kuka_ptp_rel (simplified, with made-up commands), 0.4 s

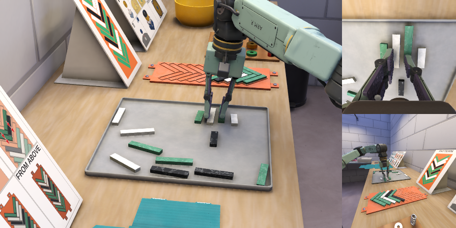R joints -69 109 73 124 71 89 -149, 624 17 35, 12 0 -99, -99 -1 -12, 21. Torso joints 544. Base. Camera 564 1111 586, 13 -88 -46, -99 -15 1

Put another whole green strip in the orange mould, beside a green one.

PTP_REL {A1 -2.67, A2 -0.79, A3 -0.32, A4 1.25, A5 0.56, A6 -0.23, A7 1.44}
